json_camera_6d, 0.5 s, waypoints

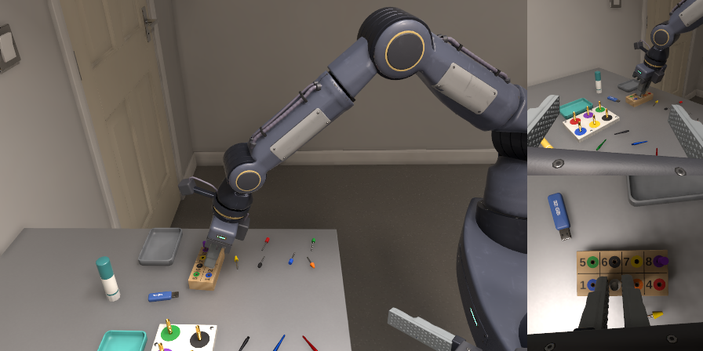R -104 164 878, -32 79 52, 7 -53 85, 13. L 117 188 481, -71 -28 64, 70 -30 65, 110. Camera 647, -4 -85 -53
{"right": {"position": [-0.104, 0.164, 0.878], "rotation": [-0.946, -0.306, -0.108, 0.074, -0.526, 0.847], "gripper": 0.013}, "left": {"position": [0.117, 0.188, 0.481], "rotation": [-0.012, -0.912, -0.409, 0.702, -0.299, 0.647], "gripper": 0.110}}

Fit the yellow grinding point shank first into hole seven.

{"right": {"position": [-0.105, 0.144, 0.868], "rotation": [-0.955, -0.287, 0.069, 0.193, -0.430, 0.882], "gripper": 0.013}, "left": {"position": [0.117, 0.188, 0.481], "rotation": [-0.011, -0.913, -0.409, 0.701, -0.298, 0.647], "gripper": 0.110}}
